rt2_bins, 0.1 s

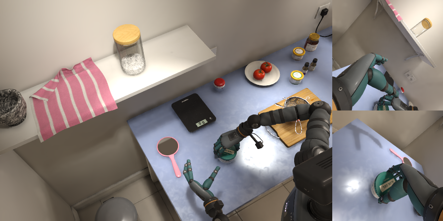R 342 -338 54, 2 0 -100, 85 53 2, 84, tips 14 -1 126, 23 97 126, 4 99 125, -13 95 121, -28 94 107. L 424 -141 254, 3 -100 0, -100 -3 1, 96, tips 15 12 123, 21 -106 124, 4 -106 125, -13 -107 122, -28 -104 102. Camera 337 374 1351, 23 -54 -81, -95 -29 -7

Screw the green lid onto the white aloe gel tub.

0 128 128 129 129 128 125 71 128 128 128 128 128 128 128 128 128 128 128 128 128 128 128 128 128 128 128 128 128 0 128 128 128 128 128 128 128 128 128 128 128 128 128 128 128
